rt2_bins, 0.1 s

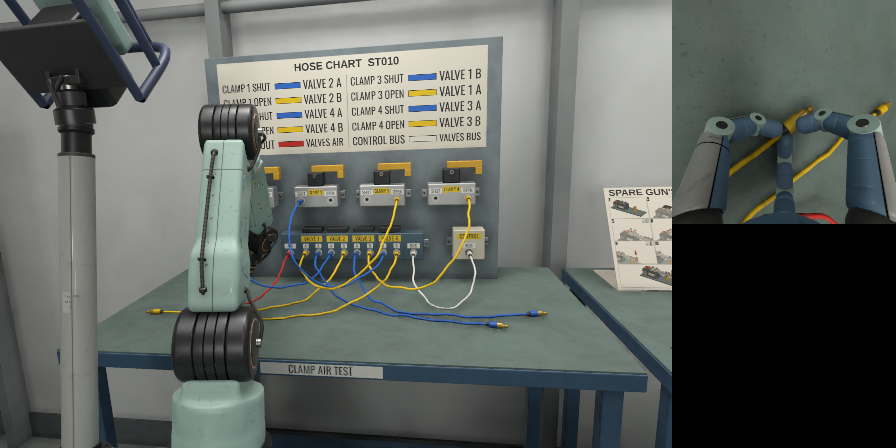R 343 183 4, -13 48 -87, 72 65 25, 13, tips 0 -11 132, 19 12 131, -9 6 132. Base. Camera -699 -310 463, 97 16 -19, 15 -99 -4

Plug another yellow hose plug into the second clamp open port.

0 128 128 133 128 128 128 255 128 129 128 127 128 127 129 128 127 128 128 128
